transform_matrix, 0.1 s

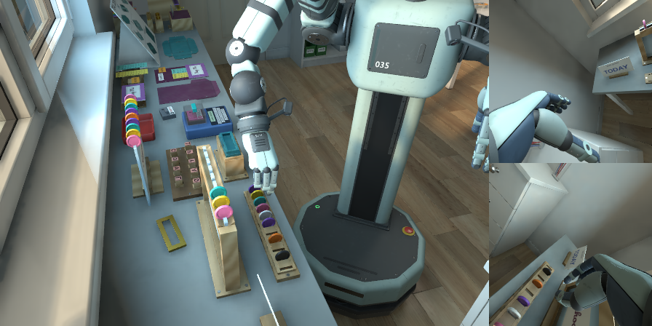R 561 -189 893, 5 3 -100, 81 58 5, 9, tips 13 22 104, 13 51 105, 5 37 62, -8 34 55. L 545 137 1072, 0 0 -100, -100 0 0, 81, tips 13 10 103, 18 -89 104, 3 -89 105, -11 -90 102. Base. Camera 1090 1 1395, -72 -33 -62, -39 92 -3
right matrix: -0.581 0.812 0.045 0.561 0.814 0.581 0.030 -0.189 -0.002 0.054 -0.999 0.893; gripper: 0.009; thumb: 0.013 0.022 0.104; index: 0.013 0.051 0.105; middle: 0.005 0.037 0.062; ring: -0.008 0.034 0.055
left matrix: 0.000 -1.000 -0.003 0.545 -1.000 0.000 0.001 0.137 -0.001 0.003 -1.000 1.072; gripper: 0.081; thumb: 0.013 0.010 0.103; index: 0.018 -0.089 0.104; middle: 0.003 -0.089 0.105; ring: -0.011 -0.090 0.102
base: 0.000 0.000 0.000

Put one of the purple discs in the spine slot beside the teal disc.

right matrix: -0.582 0.812 0.044 0.547 0.813 0.581 0.029 -0.192 -0.002 0.053 -0.999 0.841; gripper: 0.006; thumb: 0.013 0.026 0.104; index: 0.013 0.050 0.105; middle: 0.005 0.037 0.063; ring: -0.008 0.034 0.056
left matrix: 0.000 -1.000 -0.001 0.545 -1.000 0.000 0.000 0.137 0.000 0.001 -1.000 1.072
